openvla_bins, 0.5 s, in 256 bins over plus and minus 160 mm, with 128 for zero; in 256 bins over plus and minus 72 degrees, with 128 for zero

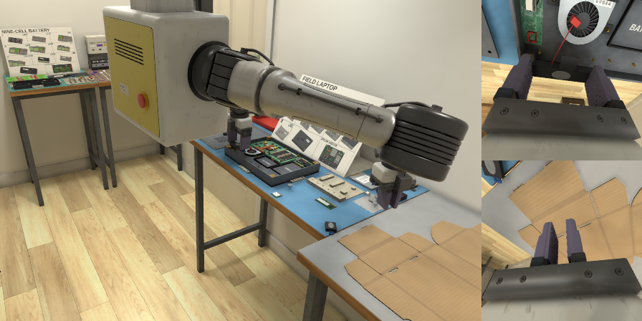R 374 104 956, -3 90 44, 97 -7 22, 15. L -9 -69 1402, -4 90 44, 55 38 -74, 75. Base. Camera 624, 3 -90 -44

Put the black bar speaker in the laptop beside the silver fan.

128 128 128 128 128 128 42 134 143 130 128 128 128 191 128 128 128
